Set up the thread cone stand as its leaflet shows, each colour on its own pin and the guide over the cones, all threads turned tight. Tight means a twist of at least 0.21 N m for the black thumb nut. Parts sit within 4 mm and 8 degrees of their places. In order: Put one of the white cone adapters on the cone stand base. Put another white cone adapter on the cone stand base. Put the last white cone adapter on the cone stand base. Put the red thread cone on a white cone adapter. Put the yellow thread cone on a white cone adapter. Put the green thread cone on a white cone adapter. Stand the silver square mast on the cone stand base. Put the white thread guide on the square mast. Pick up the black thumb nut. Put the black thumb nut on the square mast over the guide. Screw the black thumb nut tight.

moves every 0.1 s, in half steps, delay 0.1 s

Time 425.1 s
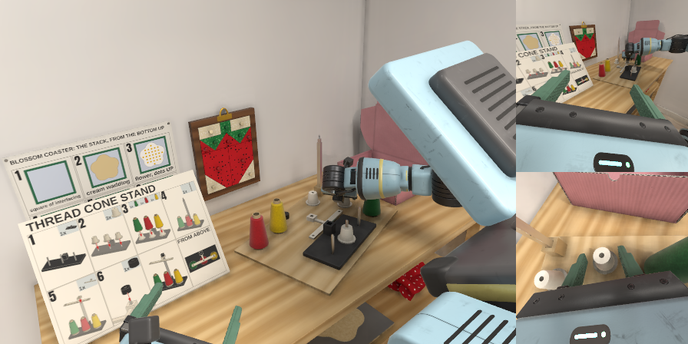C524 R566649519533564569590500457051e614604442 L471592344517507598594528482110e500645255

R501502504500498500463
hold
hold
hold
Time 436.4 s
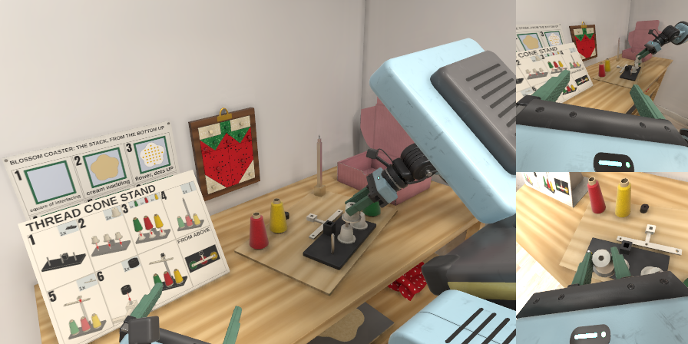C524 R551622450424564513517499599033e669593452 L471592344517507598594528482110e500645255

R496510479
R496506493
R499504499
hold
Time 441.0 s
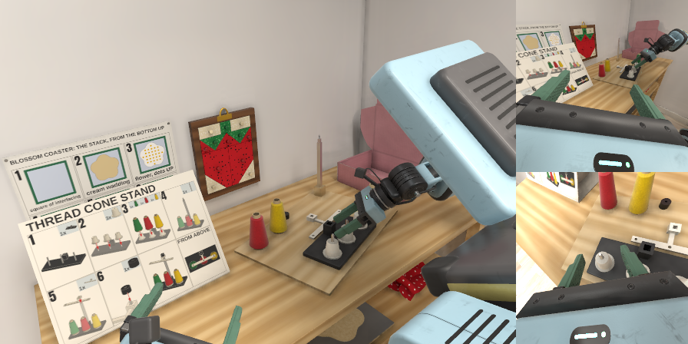C524 R541630447423563515518500598065e660598453 L471592344517507598594528482110e500645255

R407470524501528504500
R404474527501528504500e396490485
R404480527503528503500e393488477
R404484527504528504500e395492470
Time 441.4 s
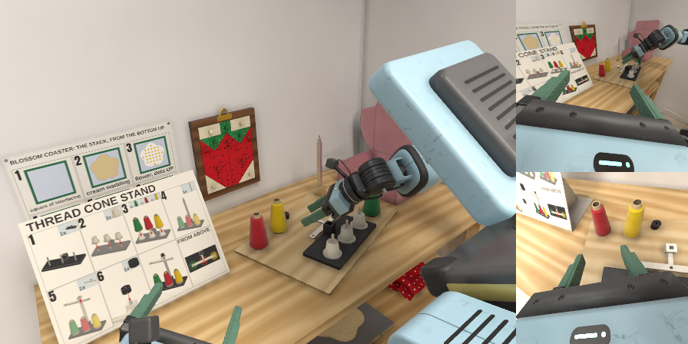C524 R521624452426560531539500592065e639596452 L471592344517507598594528482110e500645255

R406492528503526506500
R409500528503522503500
R426506526503518503500
R447512520503512503500
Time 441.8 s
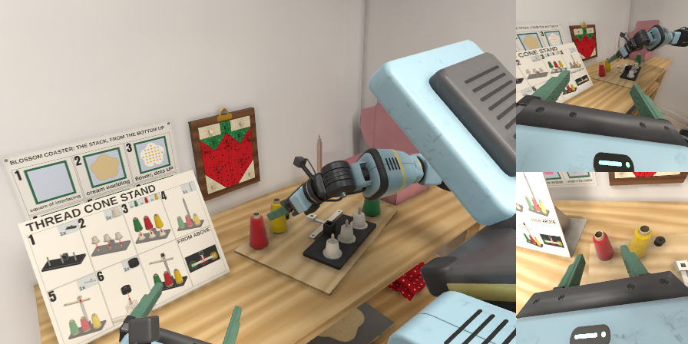C524 R501622458432558544554500584065e617595444 L471592344517507598594528482110e500645255

R470514515501506501500
R486510508
hold
R499502501
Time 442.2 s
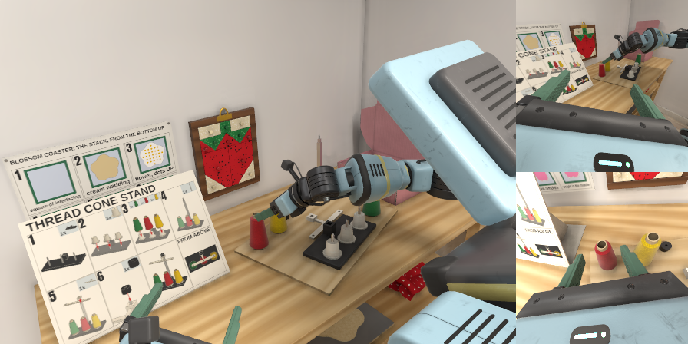C524 R495625461433558547558500582065e609596439 L471592344517507598594528482110e500645255

hold
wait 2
R496506501
R490514507
R481526515
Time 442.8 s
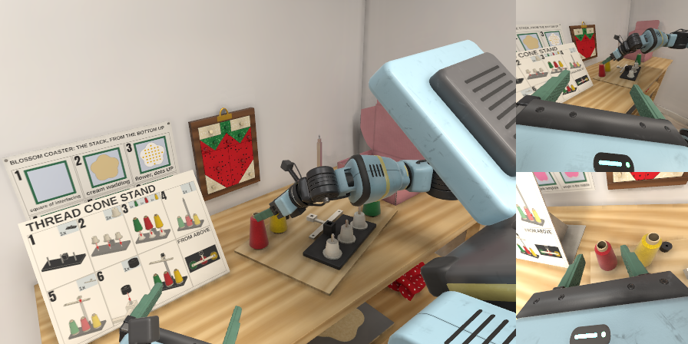C524 R495625461433557547558500582065e608597439 L471592344517507598594528482110e500645255

R474534519
R472538520
R474534519
R478528515
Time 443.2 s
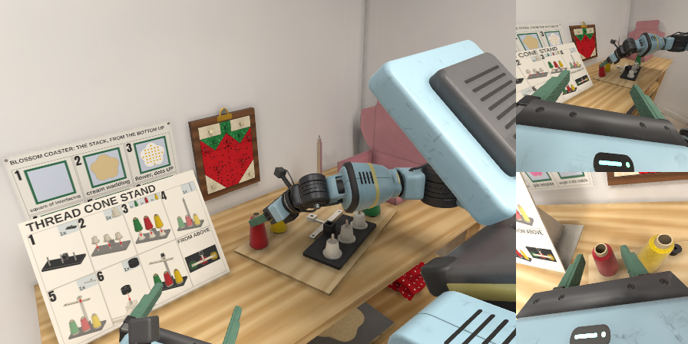C524 R489632465433558547558500582065e603600435 L471592344517507598594528482110e500645255

R484520509501500501460
R491512505501500501460
R496506504500500500460
R498502504500500500460
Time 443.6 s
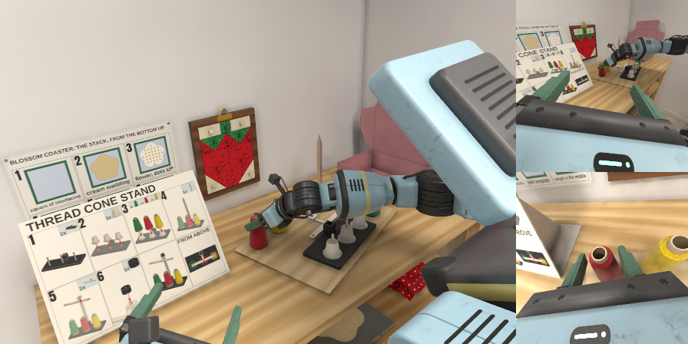C524 R486637467433557547558500582050e599603431 L471592344517507598594528482110e500645255

R500502500500500500490
R500502500500500500490
R500502500500500500490
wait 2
R499490501
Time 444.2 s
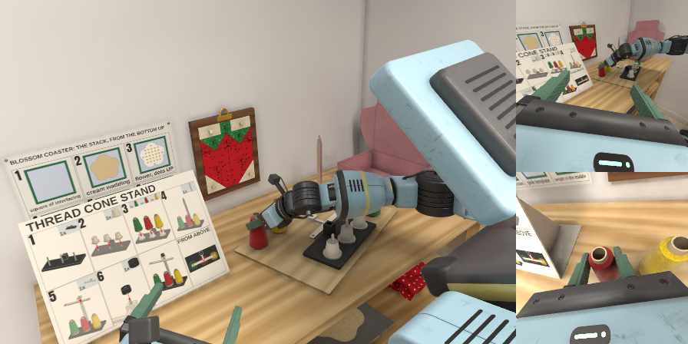C524 R486637467433557547558500582042e599603431 L471592344517507598594528482110e500645255

R503476500
R519454496
R538440494e540464537
R563440491e564462550
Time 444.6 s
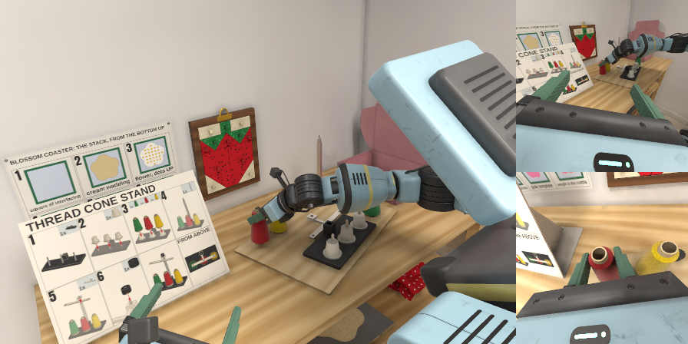C524 R488630467433557547558500582042e601601433 L470592344517507598594528482110e500645255

R583452486
R594462486499500499500
R597464486
R597470483
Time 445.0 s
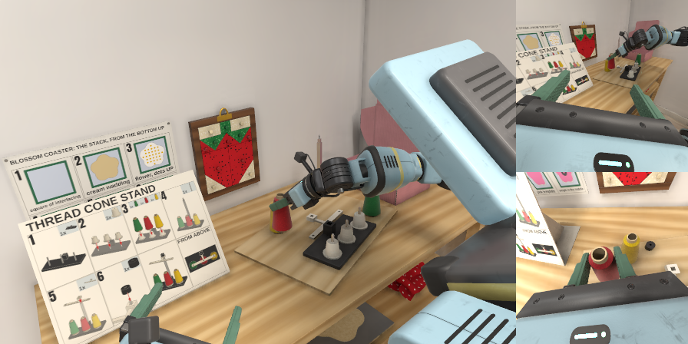C524 R506620464433557547558500582042e617594444 L471592344517507598594528482110e500645255

R598472485
R597474486e590484525
R599476486e586482518
R601482485e593488514
